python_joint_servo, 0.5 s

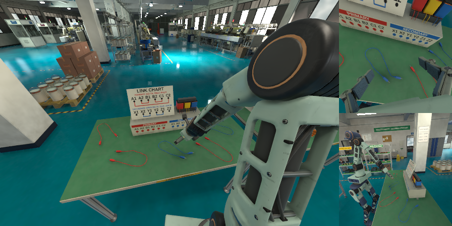R joints 11 19 23 135 36 -8 -73, 510 90 183, 54 12 -83, 62 -73 30, 138. Torso joints 402. Base. Camera 6 143 752, 79 7 -61, 9 -100 0
arm.servo_j([0.196, 0.326, 0.396, 2.357, 0.620, -0.138, -1.280])
arm.gripper.move(0.138)
torso.move(0.402)
base.move(0.000, 0.000, 0.000)

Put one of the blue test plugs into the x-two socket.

arm.servo_j([0.342, 0.386, 0.508, 2.352, 0.867, -0.214, -1.019])
